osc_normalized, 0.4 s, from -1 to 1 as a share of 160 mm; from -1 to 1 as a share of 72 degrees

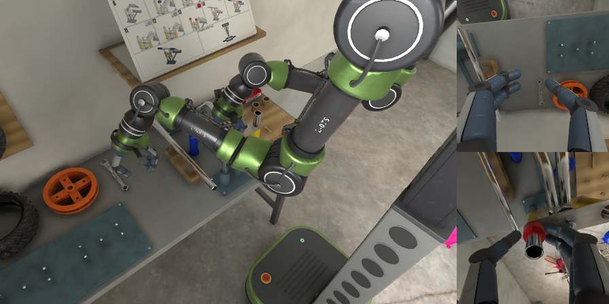R 402 181 231, 0 0 -100, -29 -96 0, 38, tips 0 -28 146, 12 27 147, -12 27 147. L 482 439 229, 0 0 -100, 26 97 0, 38, tips 0 28 145, 12 -27 147, -12 -27 147. Base. Camera -62 656 960, 44 -46 -77, -69 -72 4

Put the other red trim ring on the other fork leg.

[0.006, -0.062, 0.317, -0.001, 0.001, -0.010, 0.25, 0.000, -0.027, 0.000, 0.000, 0.027, 0.000, 0.000, 0.030, 0.000, 0.000, 0.000, 0.000, 0.000, 0.000, 0.000, 0.39, 0.000, 0.000, 0.000, 0.000, 0.000, 0.000, 0.000, 0.000, 0.000, 0.000, 0.000, 0.000]
